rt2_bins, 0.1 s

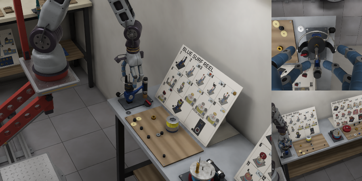R 571 -229 134, 0 0 -100, 0 100 0, 91, tips 19 -54 147, 18 53 147, -18 21 143, -18 -21 144. Base. Camera -119 -1538 1105, 39 72 -58, 88 -47 1

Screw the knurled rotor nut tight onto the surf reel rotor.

0 128 128 135 128 128 128 47 128 128 128 128 128 128 128 132 128 128 124 128 128 128 128
